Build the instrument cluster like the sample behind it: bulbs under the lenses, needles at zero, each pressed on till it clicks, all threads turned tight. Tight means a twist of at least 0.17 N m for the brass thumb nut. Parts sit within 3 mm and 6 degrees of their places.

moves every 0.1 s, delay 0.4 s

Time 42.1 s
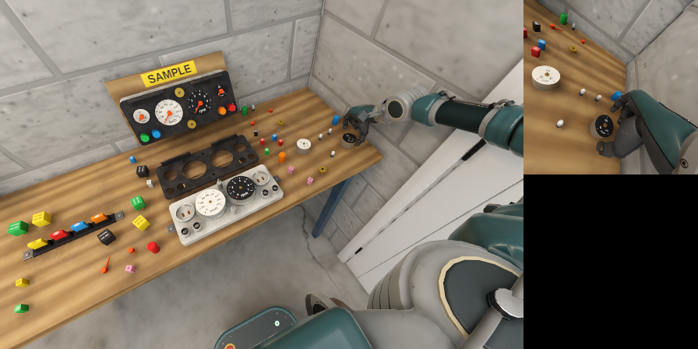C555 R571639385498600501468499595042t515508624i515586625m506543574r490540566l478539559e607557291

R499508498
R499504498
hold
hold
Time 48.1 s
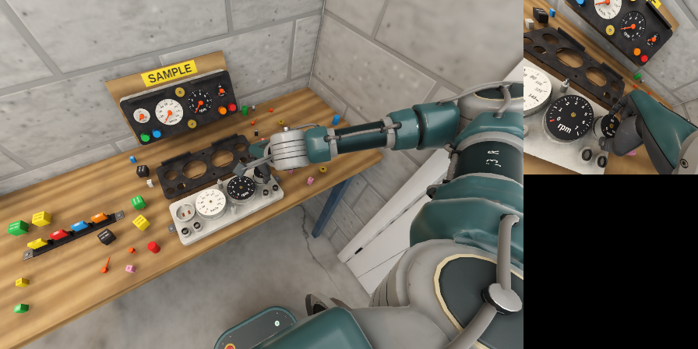C555 R495637344499600500456500590029t514516624i515575626m506545563r490543556l478542551e586563316

R499503499
R499501499
hold
R499500498
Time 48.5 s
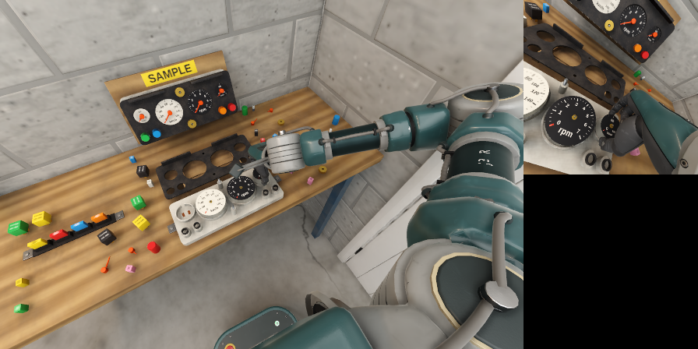C555 R495640345499600499458500591029t514516624i515575626m506545563r490543556l478542551e585564317

hold
hold
Rt501508499i501492499
Rt500499500i500499500
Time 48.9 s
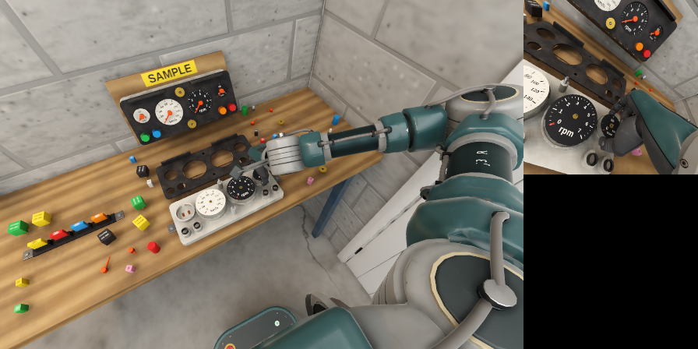C555 R495641345499600499458500591029t514516624i515575626m506545563r490543556l478542551e585565317

Ri500501500
Rt500499500i500501500
Rt500498500i500502500
R500500499t500497500i500503500
Rt501495500i500506500m500499504r500500503l500499503
Ri500504500m500498507r500499504
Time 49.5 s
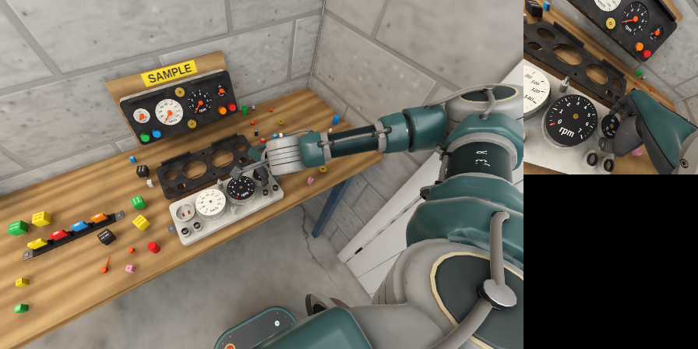C555 R495641345499600499458500591031t514515624i514577626m506545563r490543556l478542551e585565317

Rt501499500m500498508r500498507l501498506
Rt501501500m500500506l501499503
R500496499m500500504r500501503l500500503
R500491499r500500502l500500502
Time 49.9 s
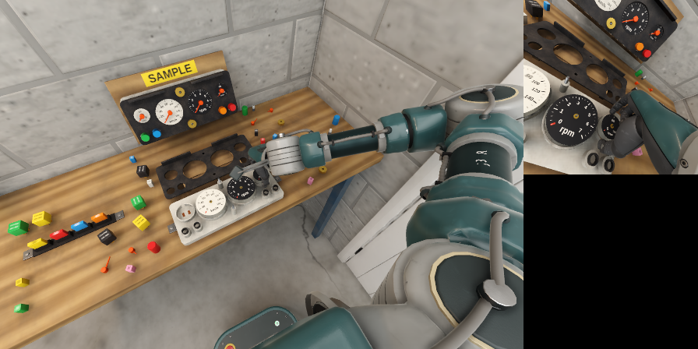C555 R495641345499600499458500591038t514510624i514583626m506544567r490542559l478541553e585565317

R499487499m500500502
R499486498
R500489498r500499501l501500501
R500494499
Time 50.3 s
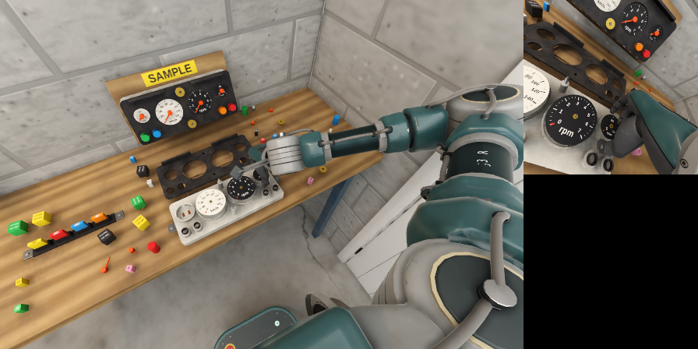C555 R495639345499600499458500591037t515511624i514583626m506543573r490541564l478540557e585564316

Rr500500501
Rl500499501
hold
R500498499t500497500i501503499
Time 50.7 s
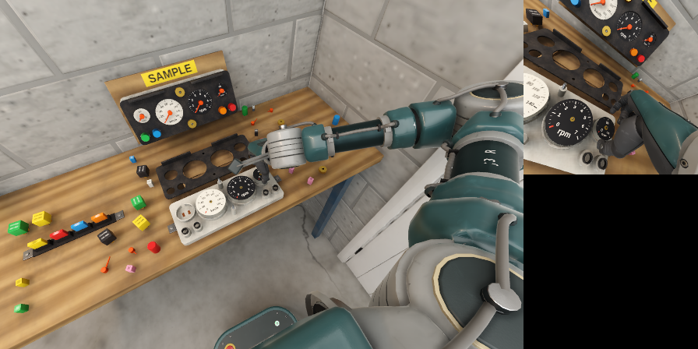C555 R495635345499600499458500591037t515511624i514583626m506543574r490540565l479540559e586563316

R503496501500498500500
R510494508500492499500i500502500
R519492516500486499500
R526492522500481500500e524485479
R529495525500478501500e521486480
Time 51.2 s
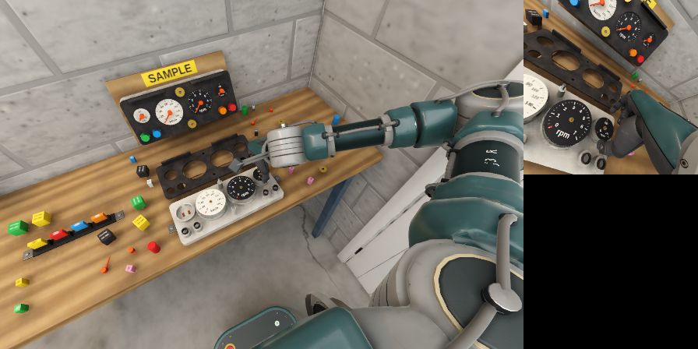C555 R495634345499600499457500590040t515509624i515585625m506543574r490540566l478539560e587562315

R529497526500477501500e517491483
R527499524500478500500e511495489
R526499522501480500500
R525500522501480500500
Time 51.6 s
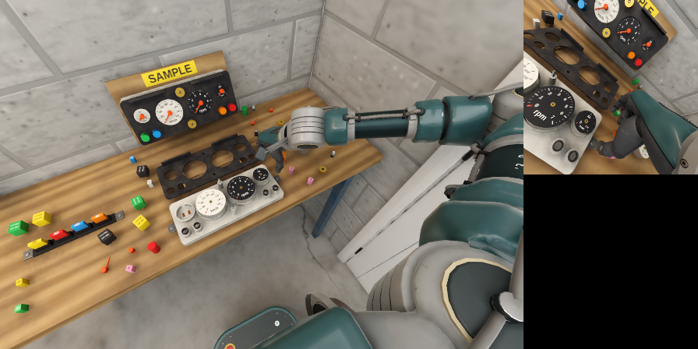C555 R506632355500600499435500576041t515508624i515585625m506543574r490540566l478539560e596557308

R526502522500480500500
R526504522500479500500
R524506522500480501500
R521510519501482501500e489513511
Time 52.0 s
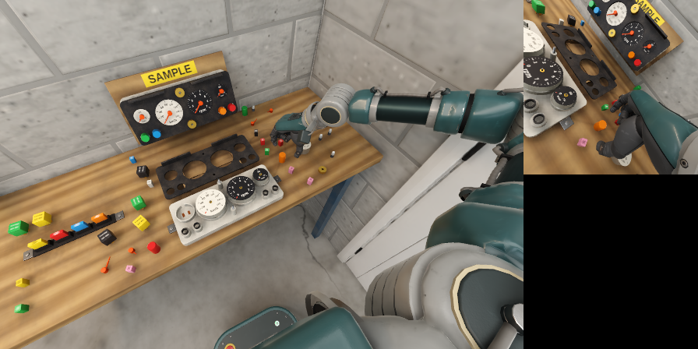C555 R518632366500600500415500553041t515508624i515585625m506543574r490540566l478539560e599556304

R516512514501485500500
R509510507500491500500
R503505502
R501503499
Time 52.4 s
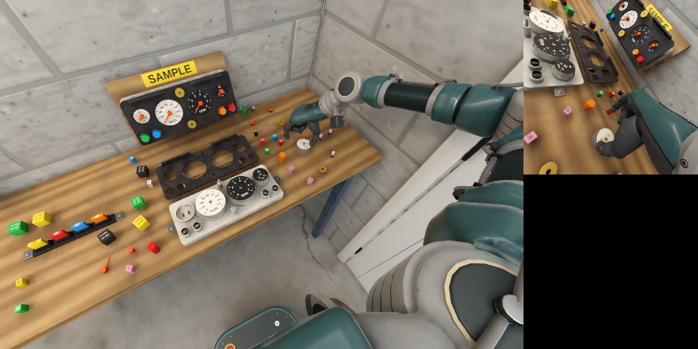C555 R529636377499600500403499525041t515508624i515585625m506543574r490540566l478539560e595559307

hold
hold
R500501498501499499500
R500504498
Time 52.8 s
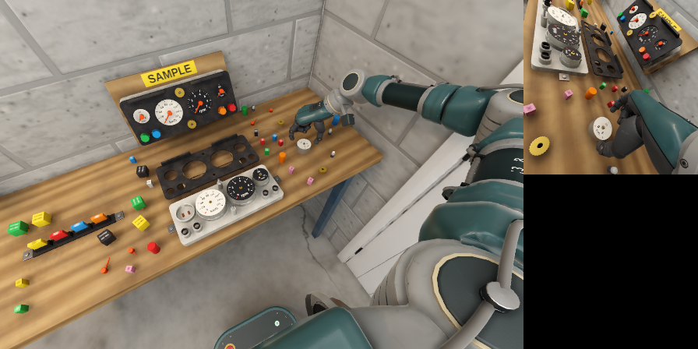C555 R531639379499600500402499519041t515508624i515585625m506543574r490540566l478539560e593561310

R501509498
R501511498
R500510498
R499507498
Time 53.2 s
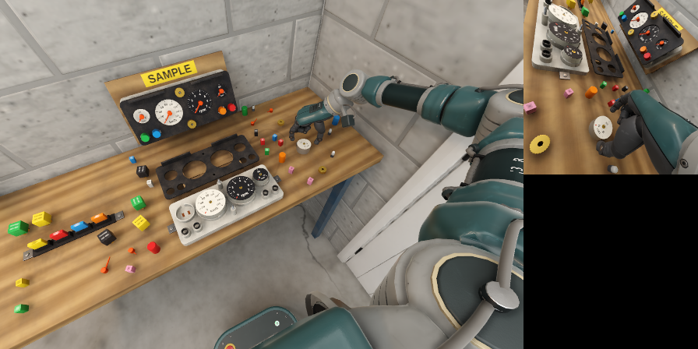C555 R531640379499600501402499519041t515508624i515585625m506543574r490540566l478539560e593561310

hold
R499500499
hold
hold
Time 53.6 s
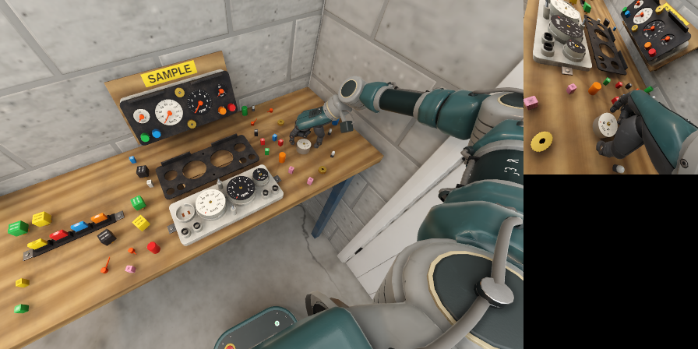C555 R532644378499600501402499519041t515508624i515585625m506543574r490540566l478539560e592563310

Rt500504500i500498500
Rt500506500i500495500
hold
Rt500504500i500495500
Rt500503500i500495500
Rt500503500i500495500
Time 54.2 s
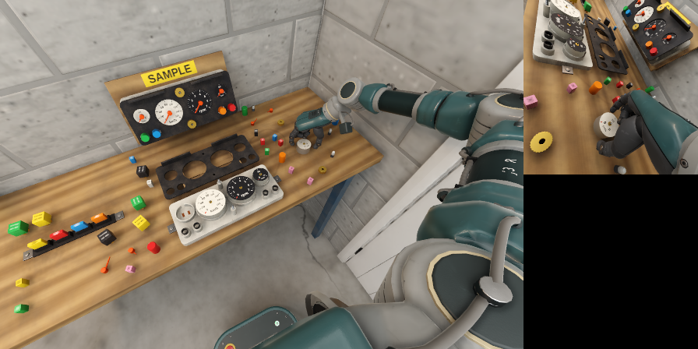C555 R532645379499600501402499519037t515511624i515583625m506543574r490540566l478539560e592563310

Rt500503500i500495500
Rt500504500i500494500
Rt500504500i500499500
Ri501495499m500500499
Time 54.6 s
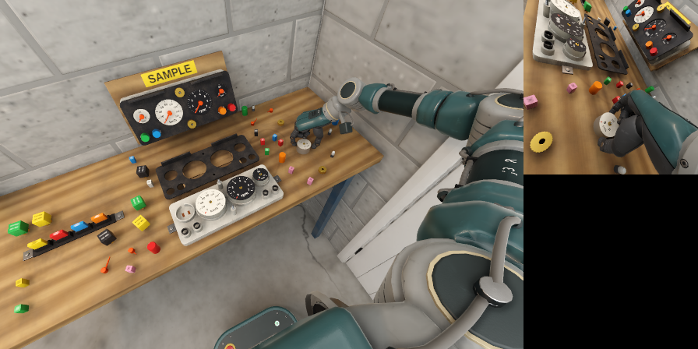C555 R532645379499600501402499519029t515516624i515577626m506543574r490540566l478539560e592563310

Rt500509499i501490498m500500497r500500497l501501498
Rt501514498i502485497
Rm500500497r500500497l501501497
R498495497t501515497i502485497m500500497r500500497
R496490496m500500497l500500498
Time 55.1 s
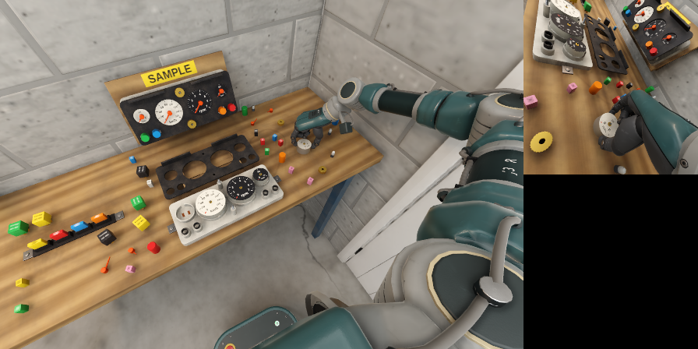C555 R532645379499600501402499519026t515517624i515574625m507543573r490540565l479539559e592563310

R489481491500501500500i501485497m500500497r500500497l500500498
R480474485500503500500
R471471478500504500500m500500497r500501497l500501498
R465472473500505500500
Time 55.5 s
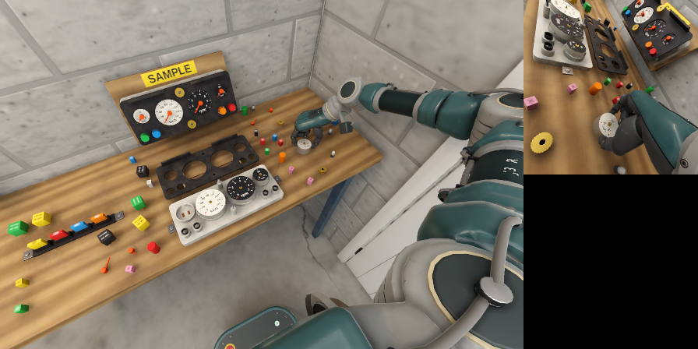C555 R530642378499600501402499519025t515518624i515573625m507543569r490540561l479540556e593562310

R461476471500505500500m500500497r500501497l500501498
R458481470500505500500e498493503
R457487469499506500500m500501498r500501498l500501498e494493507
R456492468499506500500e491495510
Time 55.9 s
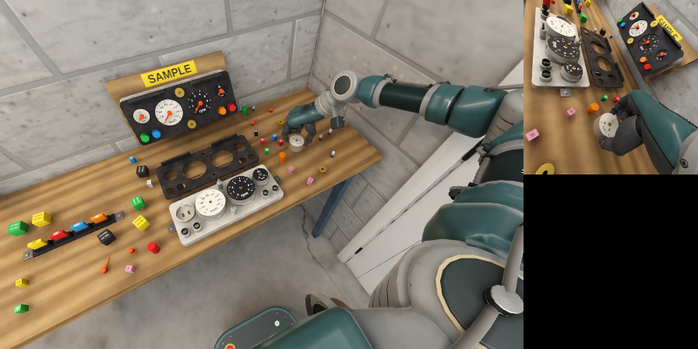C555 R520631370500600501403499524025t515518624i515573625m507543566r490541558l478541553e596559307

R455496467500506500500
R455498467500506500500
R455499468500507500500
R455500468500507501500
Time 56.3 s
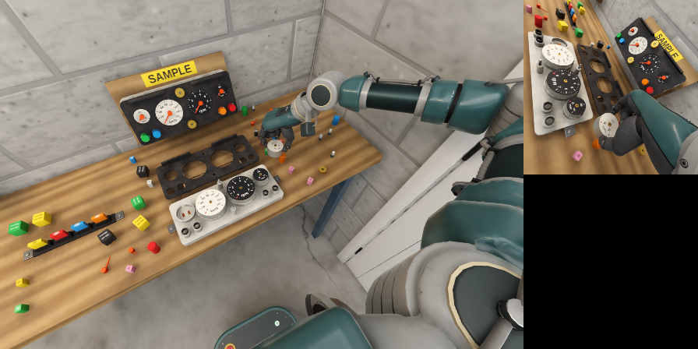C555 R502625357500600500405500532025t515518624i515573625m507544563r490542556l478542551e594556310

R455500468500506501500
R456501467500506500500e463504523
R455501467500506500500e459508522
R455503468500506500500e455513520
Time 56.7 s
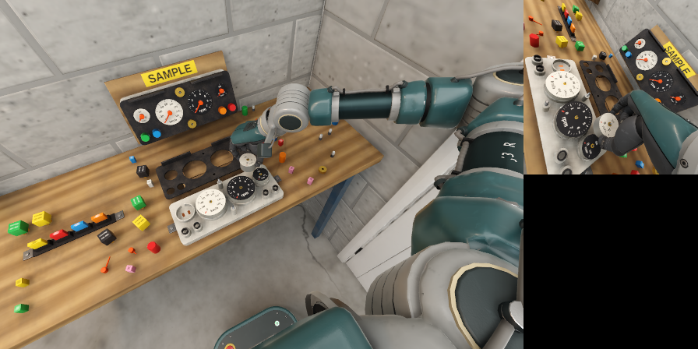C555 R480625341499600500409499541025t515518624i515573625m507544563r490542556l478542551e584557318

R455505468500506501500e451513518
R457506469500506501500
R464507473500505500500
R472510478500504500500
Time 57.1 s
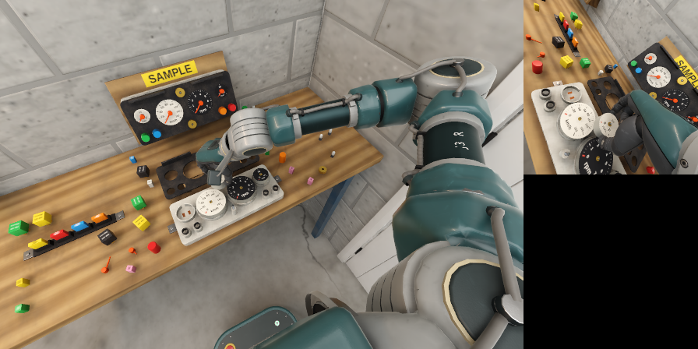C555 R461627327500600500413500549025t515518624i515573625m507544563r490542556l478542551e566562328

R483515486
R492518494500501500500
R498515498
R500509498e499502500
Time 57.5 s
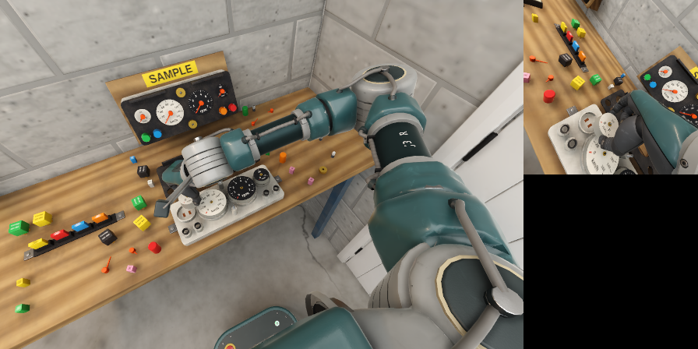C555 R448630317500600499416500554025t515518624i515573625m507544563r490542556l478542551e547568333

R500504499
hold
hold
hold
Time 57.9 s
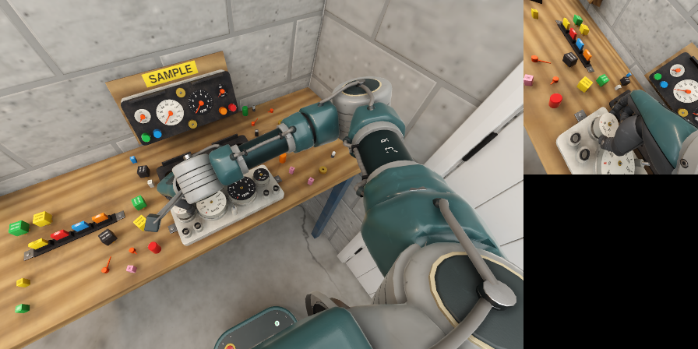C555 R445636315500600499416500555025t515518624i515573625m507544563r490542556l478542551e544571332

R499502498
R499504498500499500500
R499507499
R499508499500499500500
R499507498
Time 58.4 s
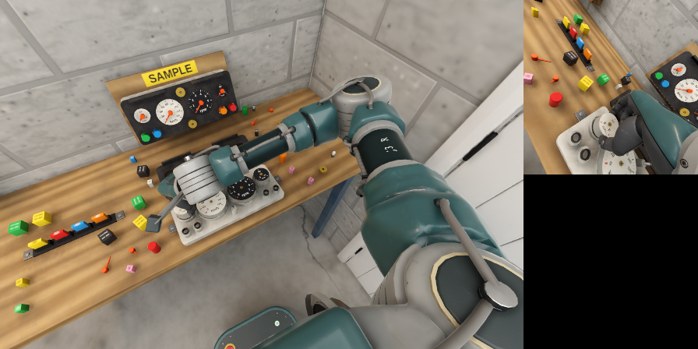C555 R445637316499600499416500555025t515518624i515573625m507544563r490542556l478542551e543571332

R499504499
hold
hold
R500500498t500511498i501489498r500501500
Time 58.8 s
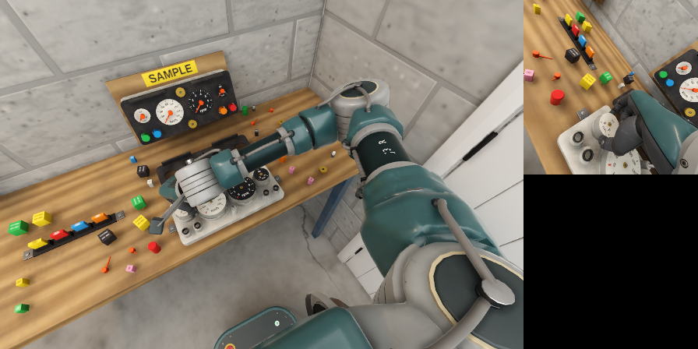C555 R445640316499600499416500554026t515518624i515573625m507544563r490542556l478542551e543573332

Rt500504500i500496500
Rt500499500i500501500r500499500
Rt500499500r500499500
Rt500498500i500502500
Rt500498500i500502500
Rt500495500i500506500m500500502r500500501l500499501
Rm500499506r500499504l500500503
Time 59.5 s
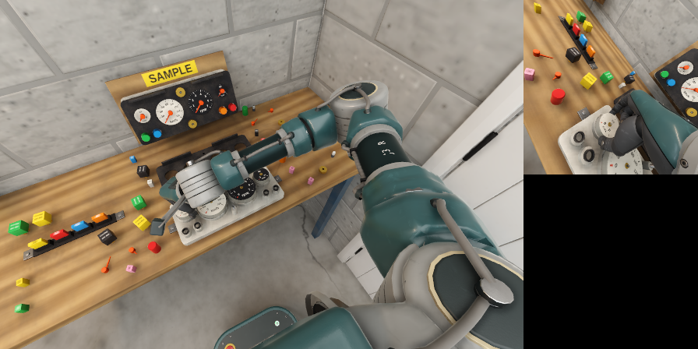C555 R445640316499600499416500554029t515516624i514575625m507544563r490542556l478542551e543573332

Ri501504500m500498507l500499504
Rm500499507r500499506l501497504
Rm500500505l501498504
R499494499r500500504l501499504
R500489499m500501502r500500502l501500502
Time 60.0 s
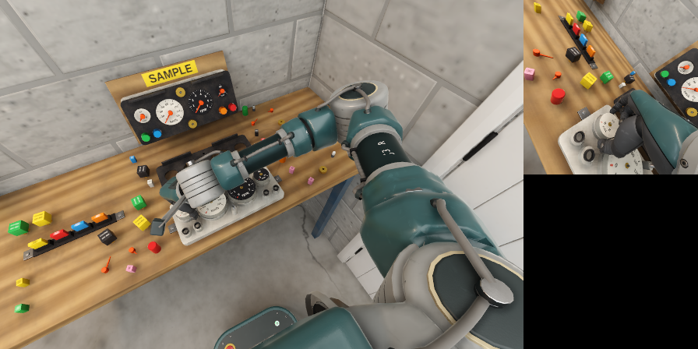C555 R445640316499600499416500554036t515511624i515581625m507543569r490541559l478541554e543573332

R500486499r500500502l500500502
R499486499l500500501
R499491499
hold
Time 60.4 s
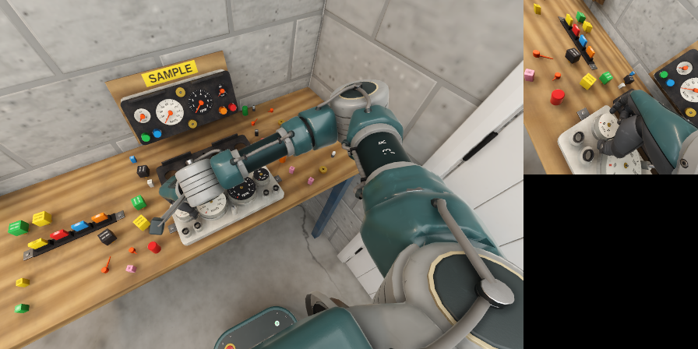C555 R445638316499600499416500554036t515511624i515582625m507543574r490540565l479539559e544572332

hold
R503497500t500503500i500497500
R508494503t500509500i500492500
R519490508t500512500i500488500e522489498
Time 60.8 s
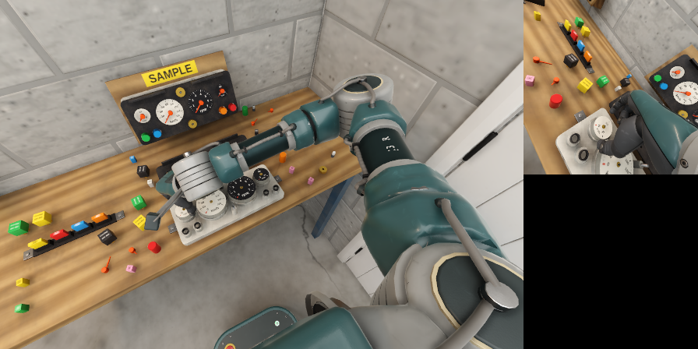C555 R445634316499600499416500554037t515511624i515582625m507544574r490540566l479539559e544570332

R531487513t500511500i500488500e537485495
R541487518t500509500i500495500e548483490
R546489521t500502500i500495500e554483485
R547491521t500503500i500497500e554485480
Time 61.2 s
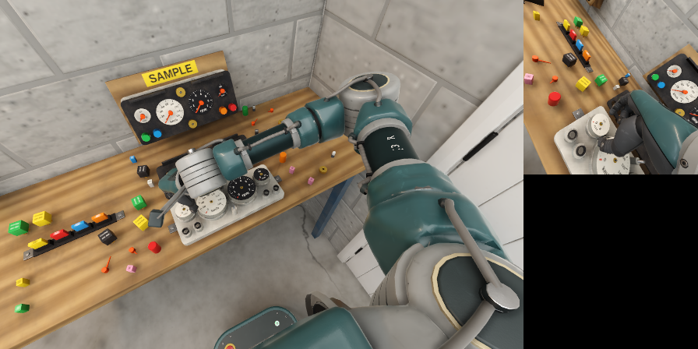C555 R450632318499600499416500554025t515519624i515574625m507544574r490540566l479539559e549568332

R547493521i500496499e553489475
R548496522t501507498i501492498m500500498r500500499l500500499e551490471
R548498521t500501500i500499500m499500500r500500501l501500500e547490469
R548499521t500504499i500496499m500500499r500500499l500500499e541492468
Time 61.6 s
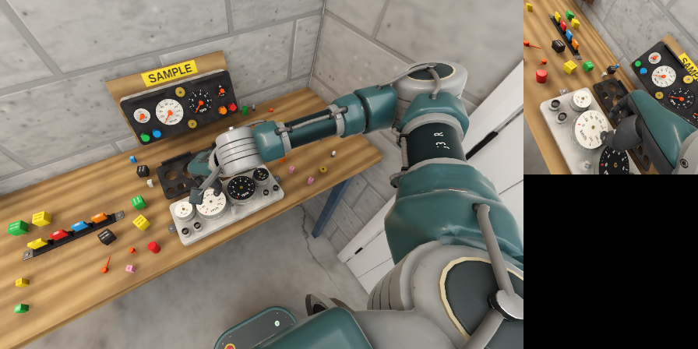C555 R468627327499600499416500554014t515526624i515566626m507544574r490540566l479539559e571561326

R548499522500499500500t499498501i499504501m500500501r500500501l500500501e537494467
R548500523e534496466
R548500522e528497469
R549501521
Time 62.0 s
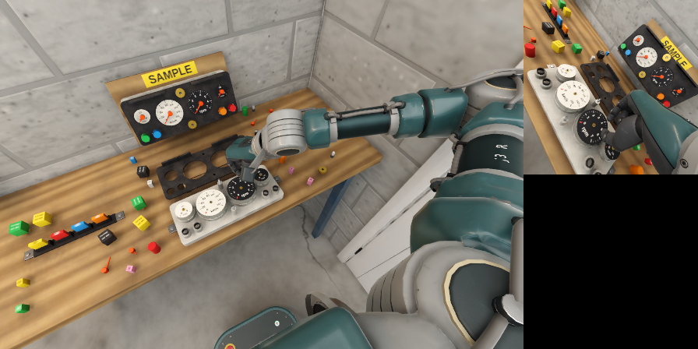C555 R490626338499600500416500554008t515530624i516562625m506544573r490540566l479539559e591557313

R548501522
R548502522
R548503522
R547507521500499500500
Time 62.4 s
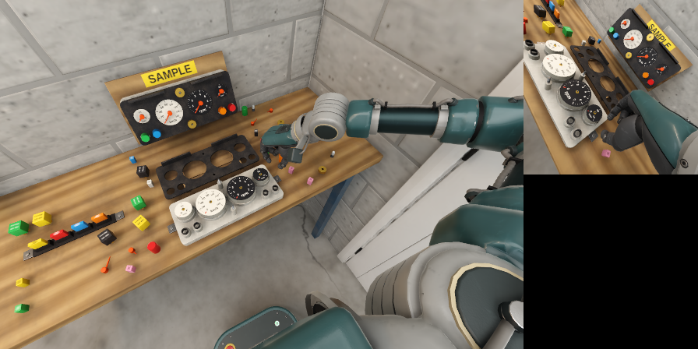C555 R511627348499600500415499553011t515528624i515565625m506544574r490540566l479539560e603556299

R547510521
R546513521
R544515520501500500500
R537517517
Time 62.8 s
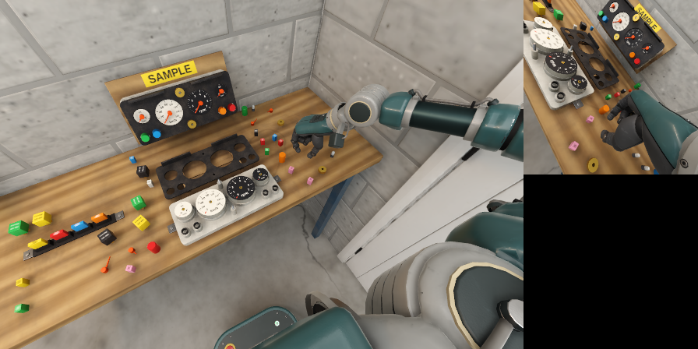C555 R532629359499600500415499553011t515528624i515565625m506544574r490540566l479539560e608556290

R529517513
R516513507
R506508501
R501503499
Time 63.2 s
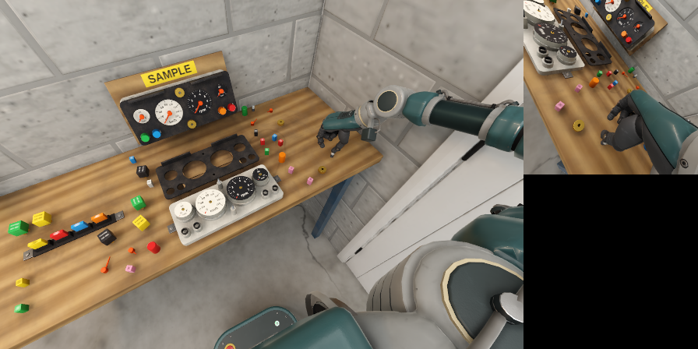C555 R551635368498600500415498553011t515528624i515565625m506544574r490540566l479539560e609556289

hold
hold
hold
hold
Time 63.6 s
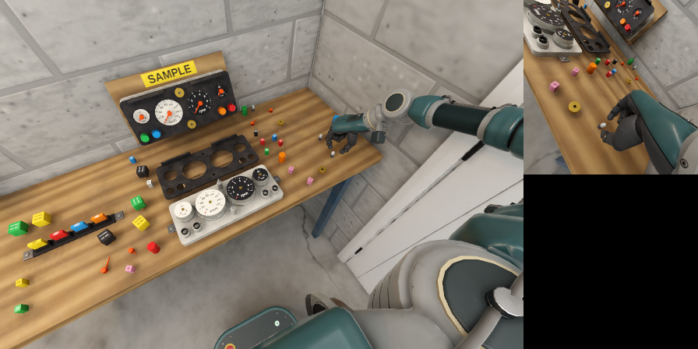C555 R556640370499600500415499553011t515528624i515565625m506544574r490540566l479539560e608557291

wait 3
R497501498500499500500
R495504499
R496508499500499500500
R497511499
R497510498500499500500
R498506498
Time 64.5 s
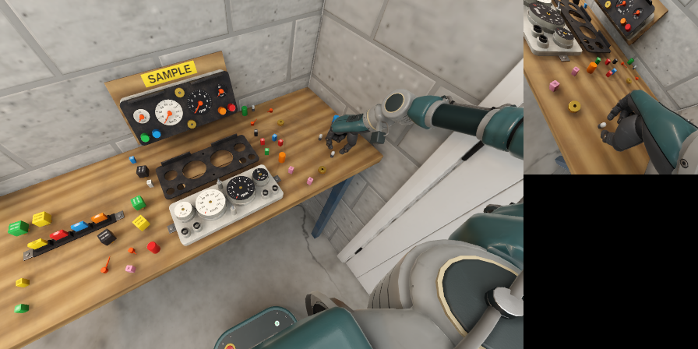C555 R555640371499600500415499552011t515528624i515565625m506544574r490540566l479539560e607557292

R500503498
hold
hold
hold
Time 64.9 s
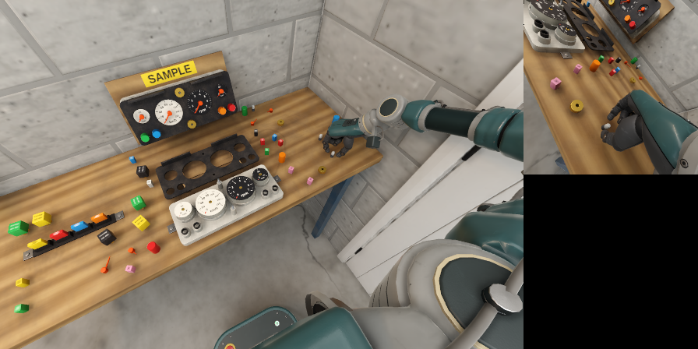C555 R554645371499600500414499551011t515528624i515565625m506544574r490540566l479539560e606557294

Rt500506500i500495500
hold
Rt500506500i500495500
Rt500505500i501495500
Rt500505500i501495500
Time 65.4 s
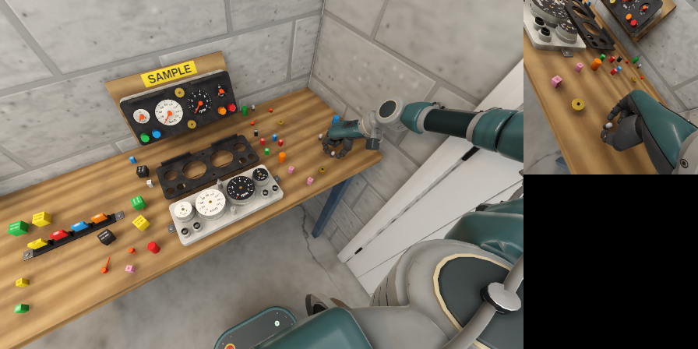C555 R555646370499600500414499551009t515529624i515564626m506544574r490540566l479539560e606558294

Rt500505500i501494500
Rt500502499i500497499
R499499499t501506497i501493497m500500498r500500498l500500498
Rt501509497i501492497m500500497r500500497l501500497
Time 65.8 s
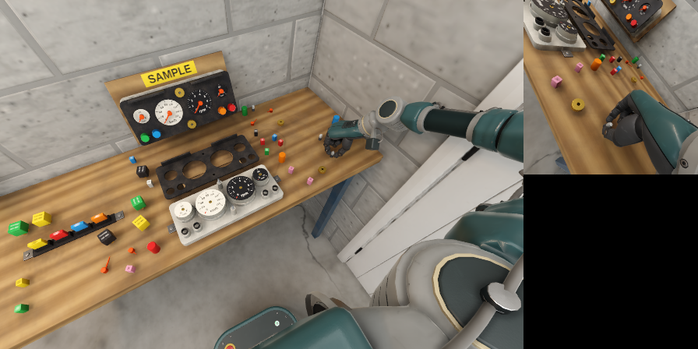C555 R555646371499600500414499551000t515536625i516558626m506544574r490540566l479539560e606558294

Rt501510497i501492497m500500497
R498497498m500500497r500500497l501501497
R497493497i502491497m500500497r500500497
R493486494m500500497r500500497l500500498
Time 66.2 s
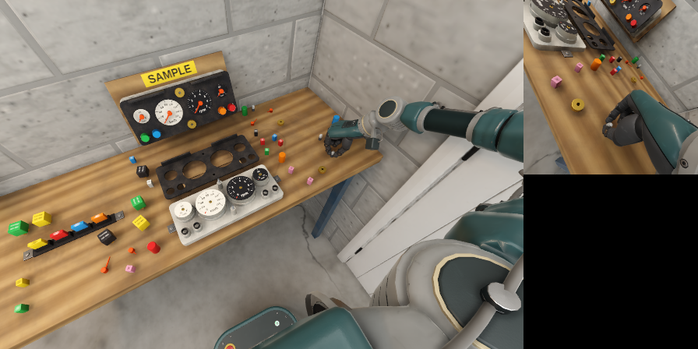C555 R554646371499600500414499551000t515537624i516556625m506544572r490540564l479539558e606558294

R484479488m500500497r500500497l500500498
R474474482m500500497l500500498
R466472477t501510497i501490497m500500497r500501497l500501498
R461474474m500500497l500501498
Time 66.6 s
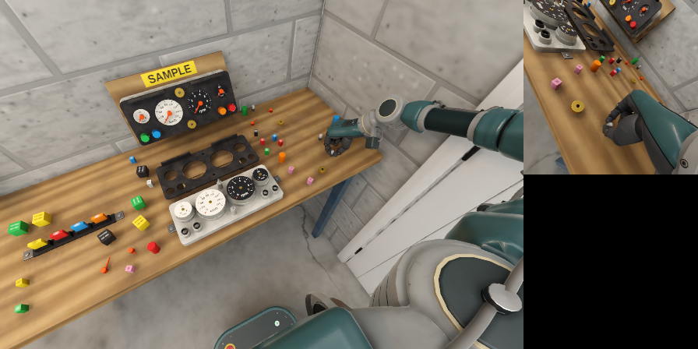C555 R553643370499600500414499551000t515537624i517556625m506544569r491540561l479540555e607557293

R458478472t501511497i501489496
R457484471t502511496m500501498r499501499l500501499
R456489471l500501499
R455493470r499501499
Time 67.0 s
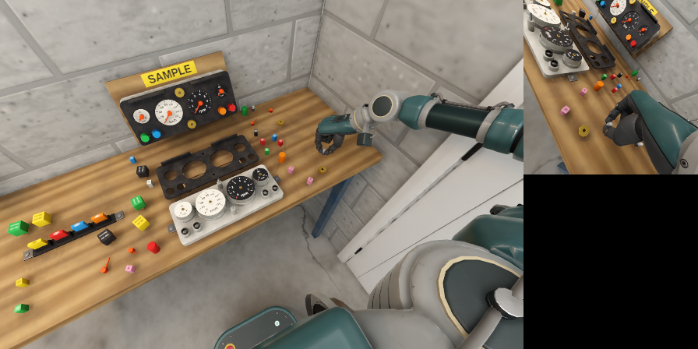C555 R540632361499600501414499551000t515538624i517556626m507544565r491541558l479540552e609556288

R454496470
R454498470
R454499470500500500500
R454500470e478498531
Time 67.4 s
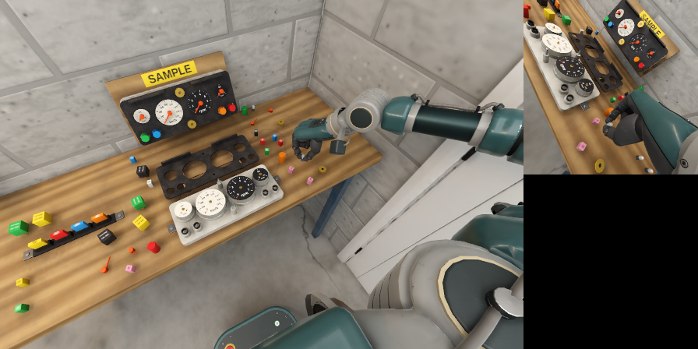C555 R521626348499600500414499551000t515538624i516556626m507545563r490542557l478542551e608556291

R454500470e472496534
R454499470
R455501469500500499500
R455503469
